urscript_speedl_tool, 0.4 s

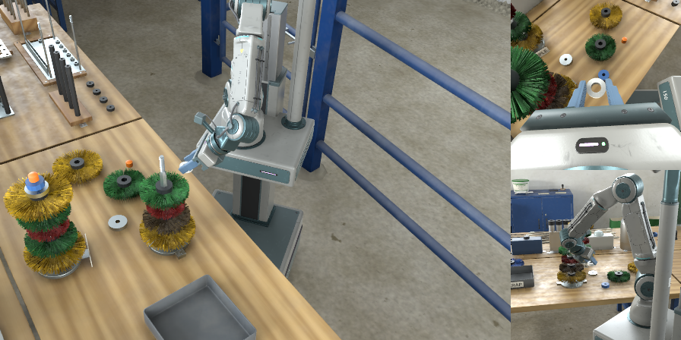R -149 975 1153, -69 71 16, 22 -1 97, 36. Base. Camera 1944, 3 65 76, 100 -5 0

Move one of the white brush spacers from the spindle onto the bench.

speedl(in_tool([-0.168, 0.045, 0.164, -0.04, 0.01, 0.04]), a=5)
rq_move(195)
set_base([0.000, 0.000, 0.000])
